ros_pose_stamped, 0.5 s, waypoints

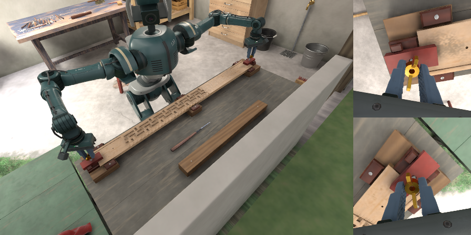R 296 -571 900, -1 0 -100, -57 -82 0, 21. L 291 582 901, -1 0 -100, -42 -91 1, 21. Base. Camera 899 -539 1576, -55 41 -73, 65 76 -6
right_pose: {position: {x: 0.2960, y: -0.5707, z: 0.8998}, orientation: {x: -0.954, y: 0.299, z: 0.006, w: 0.000}}
right_gripper: {position: 0.0210}
left_pose: {position: {x: 0.2906, y: 0.5817, z: 0.9006}, orientation: {x: 0.977, y: -0.213, z: -0.004, w: 0.002}}
left_gripper: {position: 0.0210}
base: {forward: 0.0000, left: 0.0000, turn_left: 0.000}

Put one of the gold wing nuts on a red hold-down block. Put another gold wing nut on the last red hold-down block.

right_pose: {position: {x: 0.2960, y: -0.5707, z: 0.8918}, orientation: {x: -0.954, y: 0.299, z: 0.006, w: 0.000}}
right_gripper: {position: 0.0000}
left_pose: {position: {x: 0.2906, y: 0.5817, z: 0.8926}, orientation: {x: 0.977, y: -0.213, z: -0.004, w: 0.006}}
left_gripper: {position: 0.0000}
base: {forward: -0.0005, left: -0.0003, turn_left: 0.000}
